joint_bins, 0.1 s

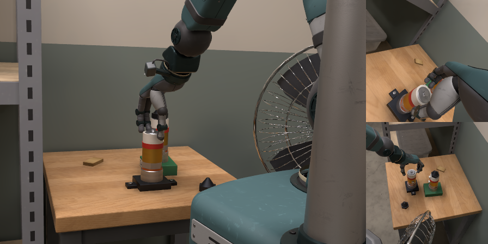R joints 0 13 126 4 0, 551 17 129, 0 0 -100, 100 0 0, 60, tips 16 10 124, 21 87 126, 4 82 125. Torso joints 625. Camera -292 488 334, 82 -54 -19, -54 -84 5

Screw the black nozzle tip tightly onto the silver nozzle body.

124 127 130 127 127 183 128 128 128 128 127 128 128 129 128 128
